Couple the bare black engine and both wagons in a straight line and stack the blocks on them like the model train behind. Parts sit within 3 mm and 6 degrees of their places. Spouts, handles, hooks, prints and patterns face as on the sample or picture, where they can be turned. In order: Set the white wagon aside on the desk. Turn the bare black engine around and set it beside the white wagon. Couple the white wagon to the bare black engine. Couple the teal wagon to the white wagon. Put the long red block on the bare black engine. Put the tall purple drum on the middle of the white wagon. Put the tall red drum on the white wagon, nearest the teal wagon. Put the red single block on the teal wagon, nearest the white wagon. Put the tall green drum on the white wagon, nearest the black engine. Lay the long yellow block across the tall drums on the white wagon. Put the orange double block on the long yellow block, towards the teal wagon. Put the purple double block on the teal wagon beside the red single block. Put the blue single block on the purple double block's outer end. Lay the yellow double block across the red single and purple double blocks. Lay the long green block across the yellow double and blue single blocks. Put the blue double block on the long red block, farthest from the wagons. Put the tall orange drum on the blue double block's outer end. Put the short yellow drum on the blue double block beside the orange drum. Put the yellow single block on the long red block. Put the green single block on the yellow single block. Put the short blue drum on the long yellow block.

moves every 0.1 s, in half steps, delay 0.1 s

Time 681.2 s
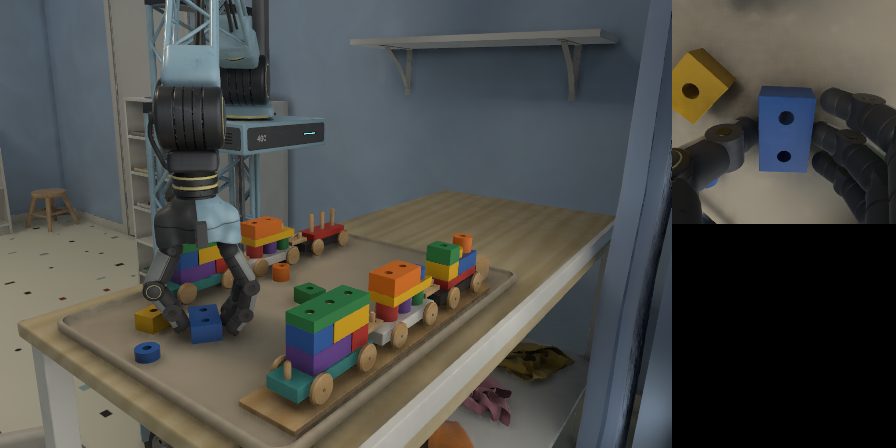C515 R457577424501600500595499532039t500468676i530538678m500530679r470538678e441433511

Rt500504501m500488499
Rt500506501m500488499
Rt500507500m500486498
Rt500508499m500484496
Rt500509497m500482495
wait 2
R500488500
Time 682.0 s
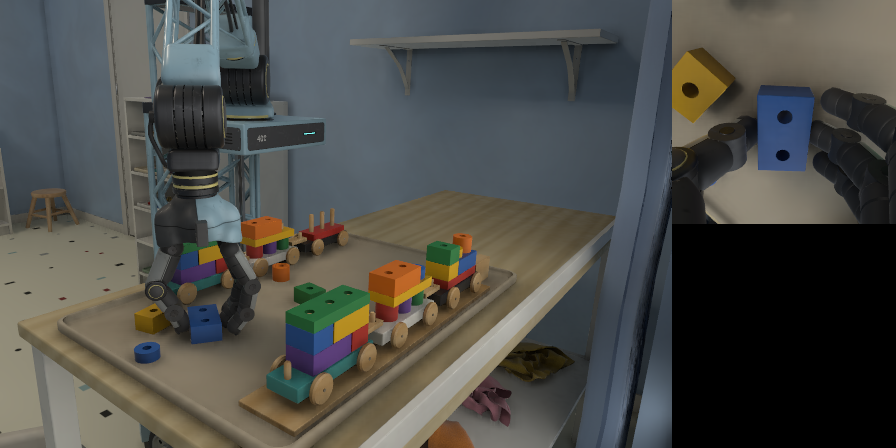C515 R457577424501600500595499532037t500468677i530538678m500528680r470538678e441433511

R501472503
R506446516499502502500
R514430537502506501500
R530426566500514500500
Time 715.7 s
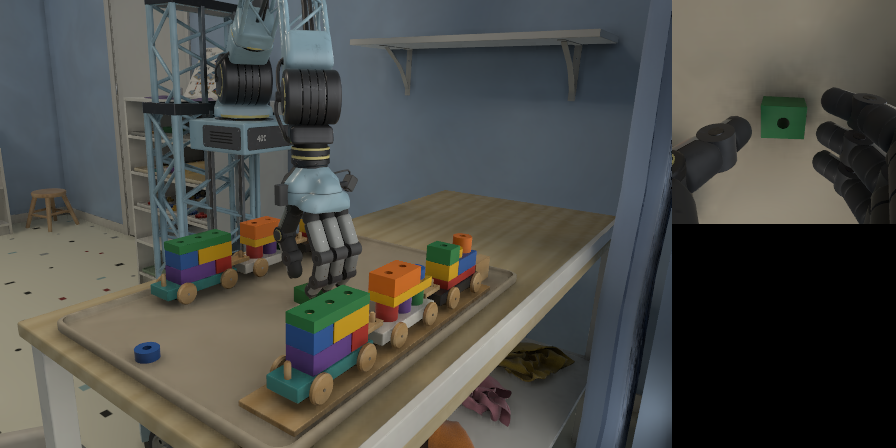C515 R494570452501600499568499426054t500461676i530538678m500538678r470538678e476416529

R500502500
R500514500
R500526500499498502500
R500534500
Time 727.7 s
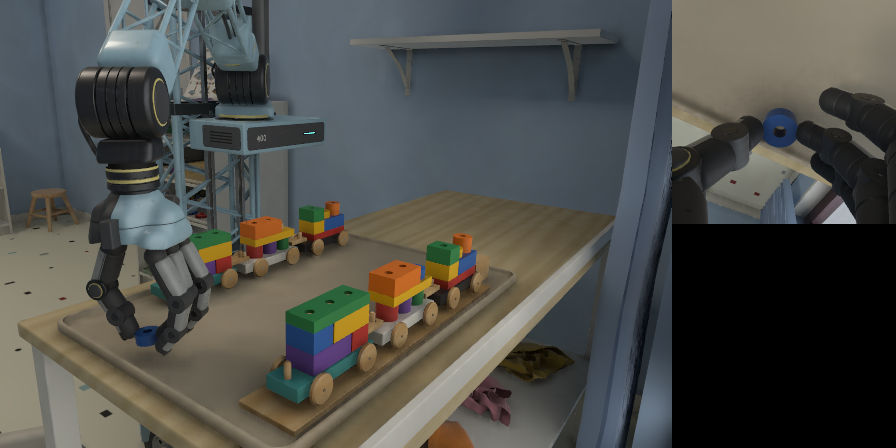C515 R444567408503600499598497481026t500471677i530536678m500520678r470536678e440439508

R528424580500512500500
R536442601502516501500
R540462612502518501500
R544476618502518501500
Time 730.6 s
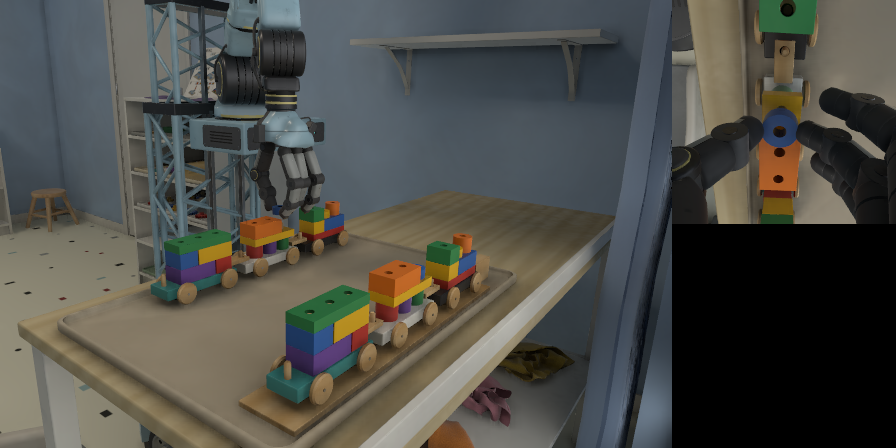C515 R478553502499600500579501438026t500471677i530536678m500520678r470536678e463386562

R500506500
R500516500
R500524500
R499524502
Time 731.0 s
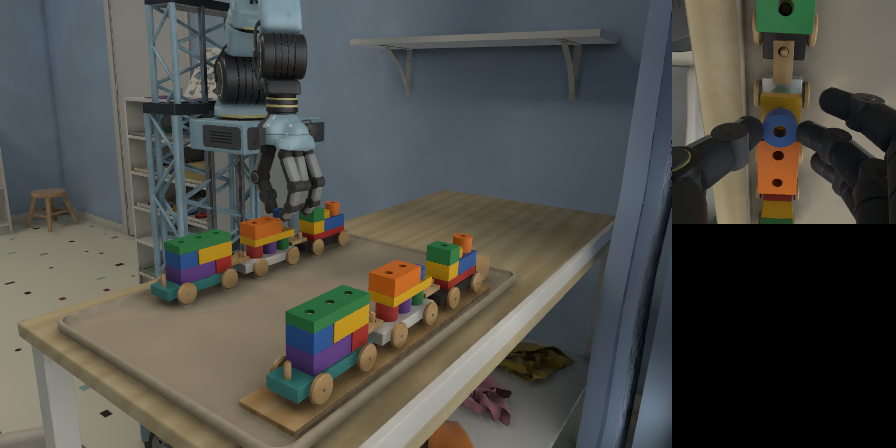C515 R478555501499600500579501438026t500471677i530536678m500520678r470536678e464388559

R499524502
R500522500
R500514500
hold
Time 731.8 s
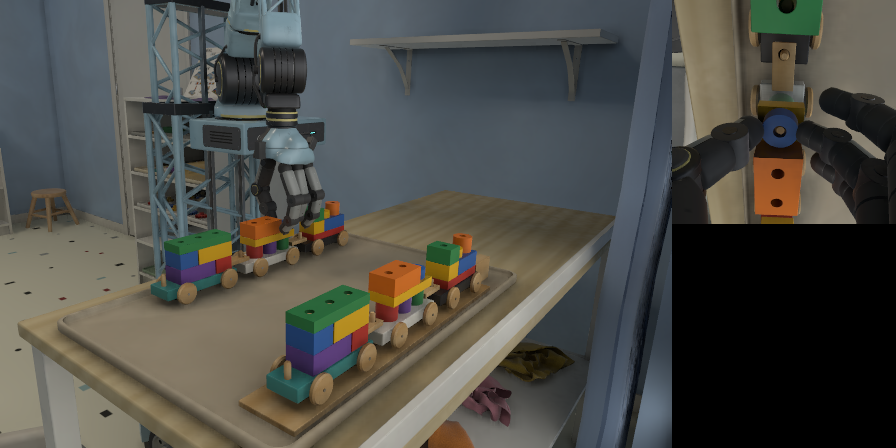C515 R478560502499600500579501438028t500471677i530536678m500522679r470536678e465390556

Ri500501500r500501500
Rt500498500i500502500m500499500r500502500
R500498500t500498500
R499486502t500496500i500504500m500502500r500504500
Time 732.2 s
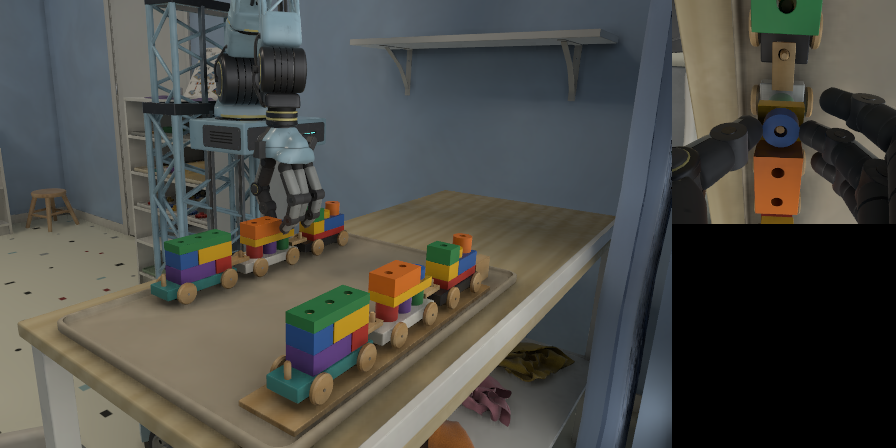C515 R478560502499600500579501438030t500469677i530537678m500522679r470537678e465390556

R497470503t500492499i500507500m500508499r500507500
R488442512t500490499i500510500m500514499r500509500
R478416519t500489499i500511500m500518500r500511500
R470402524t500489499i500511500m500517500r500511500
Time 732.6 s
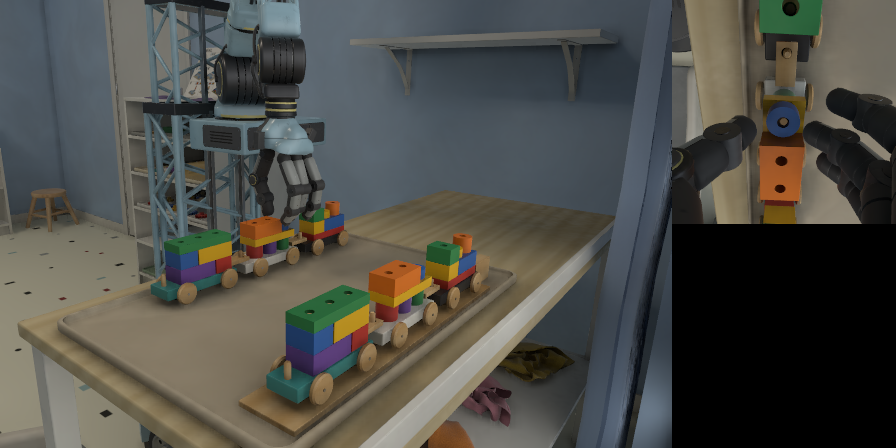C515 R476551503500600500579501438047t500461677i530545678m500532678r470545678e461383566

R468406523500500500500i500507500
R476430520i500503500r500503500
R485456513i500499500r500499500
R493480506r500498500
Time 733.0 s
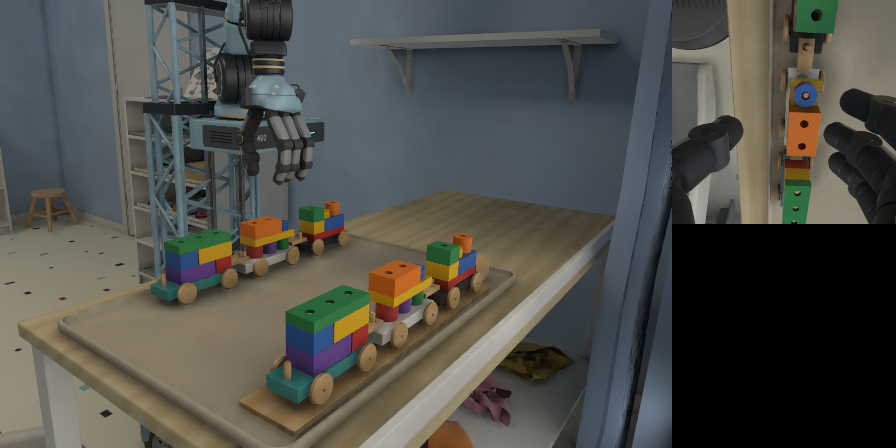C515 R470534508500600499579500438069t500453676i530553678m500545678r470553678e454376581

Ri500497500r500497500
Ri500497500r500497500
Ri500497500r500497500
Ri500497500r500497500
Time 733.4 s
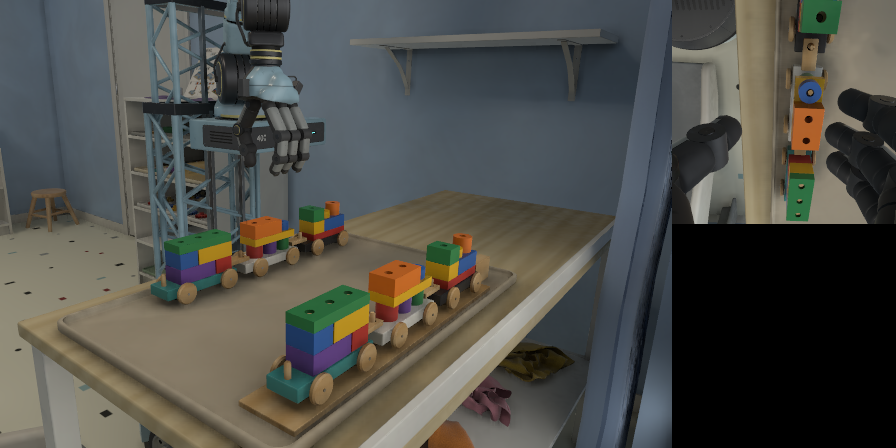C515 R470533508500600500579500438070t500452676i530550678m500545678r470550678e454376582

Ri500497500r500497500
Ri500497500r500497500
Ri500497500r500497500
hold
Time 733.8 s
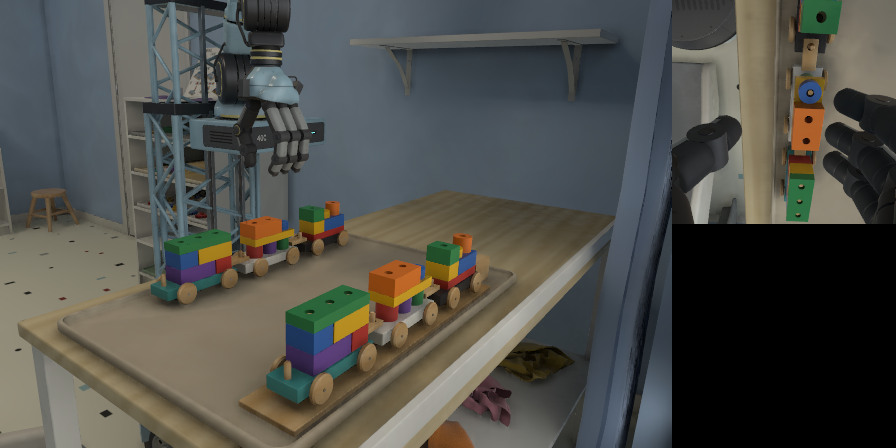C515 R470533508500600500579500438070t500452676i530547678m500545678r470547678e454376582

hold
hold
hold
hold
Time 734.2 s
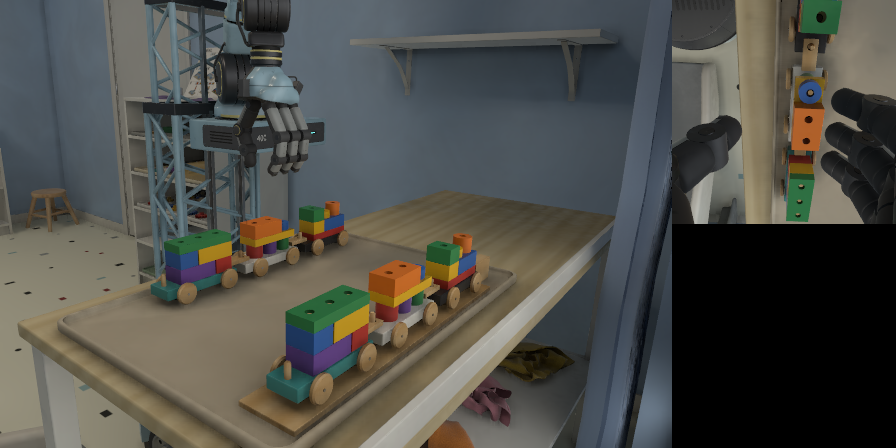C515 R470533508500600500579500438070t500452676i530546678m500545678r470546678e454376582

done
